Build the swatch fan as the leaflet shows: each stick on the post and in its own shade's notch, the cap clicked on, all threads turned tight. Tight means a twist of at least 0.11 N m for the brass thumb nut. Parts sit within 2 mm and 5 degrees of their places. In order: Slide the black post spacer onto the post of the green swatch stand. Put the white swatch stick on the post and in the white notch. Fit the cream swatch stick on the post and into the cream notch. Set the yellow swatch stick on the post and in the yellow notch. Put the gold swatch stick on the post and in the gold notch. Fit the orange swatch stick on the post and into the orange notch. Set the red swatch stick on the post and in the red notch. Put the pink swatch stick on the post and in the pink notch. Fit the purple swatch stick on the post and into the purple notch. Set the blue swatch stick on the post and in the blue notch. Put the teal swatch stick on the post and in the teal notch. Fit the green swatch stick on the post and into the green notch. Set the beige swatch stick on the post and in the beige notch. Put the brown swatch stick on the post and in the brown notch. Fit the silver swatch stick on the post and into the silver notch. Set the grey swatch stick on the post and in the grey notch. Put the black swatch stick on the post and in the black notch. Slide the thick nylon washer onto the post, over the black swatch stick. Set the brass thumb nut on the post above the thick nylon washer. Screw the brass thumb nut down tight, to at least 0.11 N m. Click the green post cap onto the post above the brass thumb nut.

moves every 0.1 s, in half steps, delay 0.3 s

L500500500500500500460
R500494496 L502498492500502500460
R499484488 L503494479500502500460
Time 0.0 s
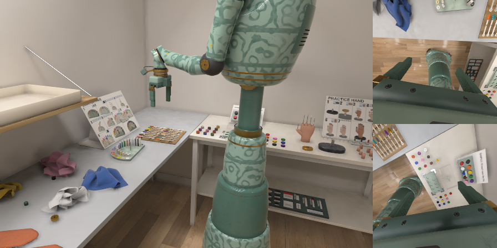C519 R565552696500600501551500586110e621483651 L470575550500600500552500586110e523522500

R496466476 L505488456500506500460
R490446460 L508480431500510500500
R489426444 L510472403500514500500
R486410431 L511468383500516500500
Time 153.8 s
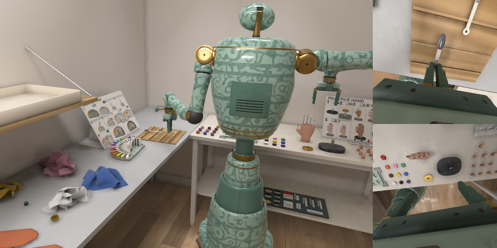C519 R706590627500600500597500476110e719518558 L474644647500600501537499593007e511599585

L414486411498580499500
L410494409498582499500e454458434
L410498409497580501500e466462446
L412500410499580502500e469462452
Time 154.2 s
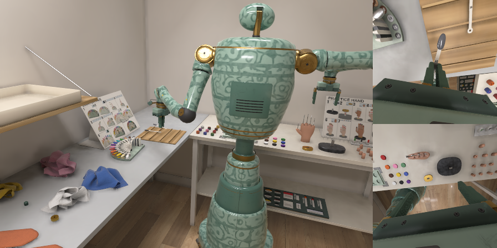C519 R706590627500600500597500476110e719518558 L459636631500600500576500565007e498592572

L415500413499580502500e472464460
L418502417499576502500e474468470
L431502430499562502500e478474481
L450504447499548502500
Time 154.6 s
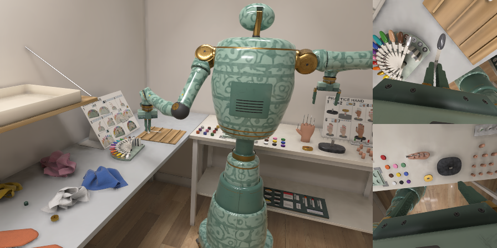C519 R706590627500600500597500476110e719518558 L440636612501600500599499513007e491584562

L470508470499530502500
L484510486499514502500
hold
hold
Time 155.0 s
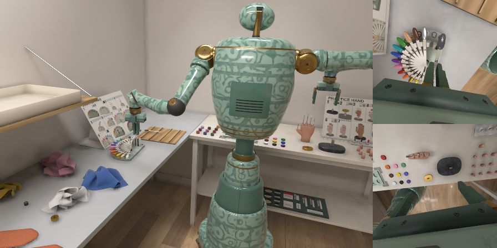C519 R706590627500600500597500476110e719518558 L429637600500600500598500478007e487580559

hold
hold
hold
hold
hold
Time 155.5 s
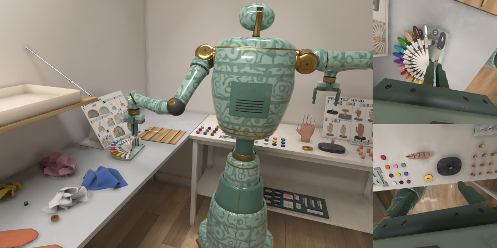C519 R706590627500600500597500476110e719518558 L428638600500600500597500476007e487580559

L494502508500502500500
L488504516
L485504522
L485504522
L491506514
L497510505
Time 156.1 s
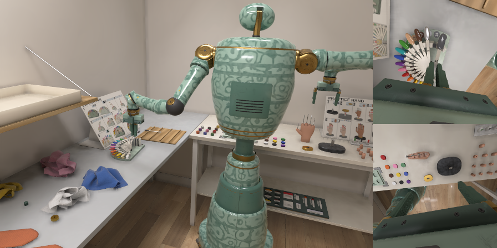C519 R706590627500600500597500476110e719518558 L426639603500600500597500475007e485580561

L500514500
L501516498
L500522500
L500528500
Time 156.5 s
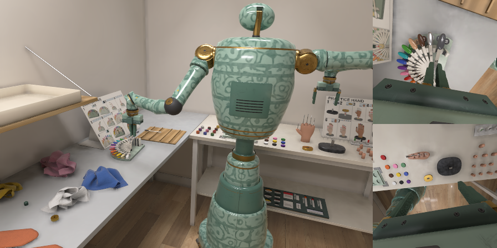C519 R706590627500600500597500476110e719518558 L425641604500600500597500475007e484581563

L498526499
L500522500500500500514
hold
L500502500
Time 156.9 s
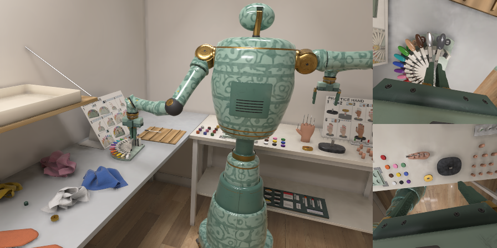C519 R706590627500600500597500476110e719518558 L425646604500600500597500475007e485582565

hold
hold
hold
hold
hold
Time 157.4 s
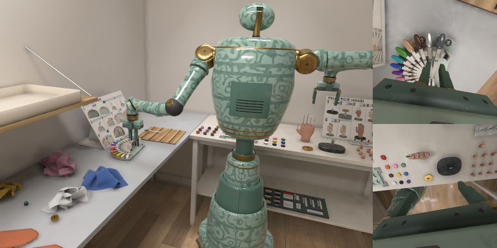C519 R706590627500600500597500476110e719518558 L425648604500600500597500475021e485583565

L500488500
L501474503500498500500e502498496
L505458513500490500500e498498499
L511450532500480500500
L523458564500460500500
L533472593501442498500
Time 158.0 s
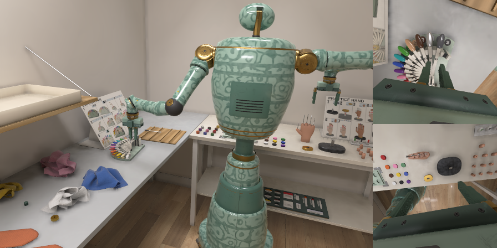C519 R706590627500600500597500476110e719518558 L426643605500600500598500478021e485582565

L538486611501430498500e492524563
L539496618501424498500e496530578
L540500621503422499500e500528584
L541500619503422499500e502524589
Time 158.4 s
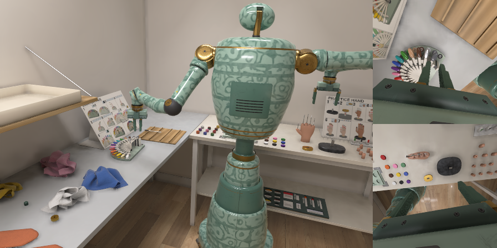C519 R706590627500600500597500476110e719518558 L432636623500600500599500515021e483585572

L541504619501422498500e507522596
L539510618501422498500e515520600
L538522615503424499500e522514599
L536536606503430499500
